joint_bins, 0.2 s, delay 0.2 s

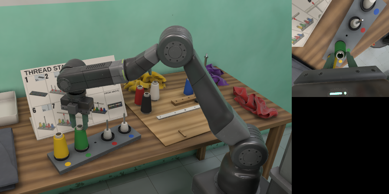R joints -60 45 59 0 76 100, 423 491 133, 0 0 -100, -64 -77 0, 38. Torso joints 357. Base. Camera -488 649 777, 78 -37 -50, -41 -91 3

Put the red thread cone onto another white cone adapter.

136 123 131 128 131 120 97 128 128 128 128
